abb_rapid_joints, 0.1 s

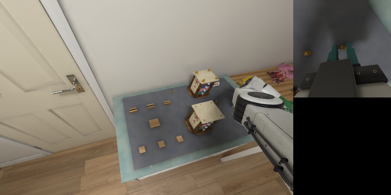R joints 28 60 81 36 -49 -54 -43, 770 -510 41, 32 -19 -93, -50 -87 0, 26. Torso joints 596. Base. Camera 514 176 679, 58 -15 -80, -26 -97 0
MoveAbsJ [27.6,59.9,80.6,36.3,-48.8,-54.2,-42.8], vmax, fine, tool0;
g_MoveTo 26.0;
Set_torso [596.4];
Set_base [0.0,0.0,0.0];

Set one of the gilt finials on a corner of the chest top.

MoveAbsJ [28.9,59.3,79.7,33.4,-49.0,-52.6,-41.5], vmax, fine, tool0;
g_MoveTo 0.0;
Set_base [0.1,0.1,0.0];
